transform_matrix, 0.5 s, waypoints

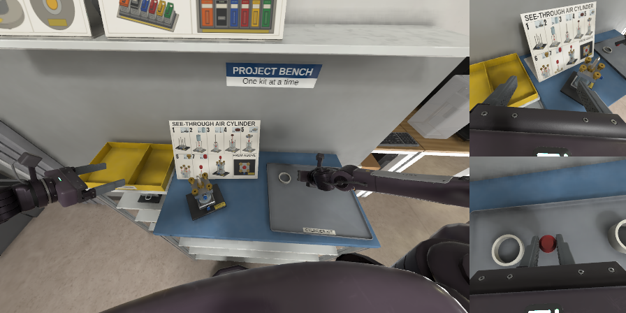R 493 -433 53, 60 -18 -78, -28 -96 0, 27. L 470 312 299, 60 -62 -51, -71 -70 2, 101. Base. Camera 130 -15 705, 64 -12 -76, -19 -98 0
right matrix: 0.751 -0.284 0.596 0.493 -0.223 -0.959 -0.175 -0.433 0.621 -0.002 -0.784 0.053; gripper: 0.027
left matrix: 0.370 -0.711 0.597 0.470 -0.355 -0.703 -0.617 0.312 0.859 0.017 -0.512 0.299; gripper: 0.101
base: 0.000 0.000 0.000

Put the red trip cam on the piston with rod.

right matrix: 0.776 0.108 0.622 0.484 0.089 -0.994 0.062 -0.256 0.625 0.007 -0.781 0.151; gripper: 0.000
left matrix: 0.051 -0.923 0.383 0.433 -0.076 -0.386 -0.920 0.194 0.996 0.018 -0.090 0.230; gripper: 0.045
